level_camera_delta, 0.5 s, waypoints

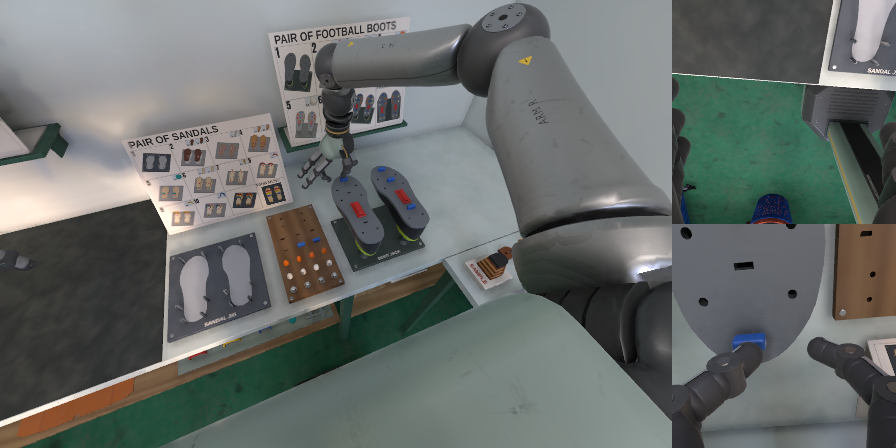R 1 505 562, -2 100 1, -94 -2 -35, 29, tips 0 -24 143, 23 103 129, 0 23 146, -23 103 129. L -539 329 148, 0 100 0, 93 0 36, 126, tips 0 76 145, 23 -74 147, 0 -74 147, -23 -74 147. Base. Head -21 53. Camera 662, 0 80 60, 100 0 0

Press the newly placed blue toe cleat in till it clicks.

R484479480499499502505t500496504i500500500m500500500r500500499 L500500503500500500500 B500500500
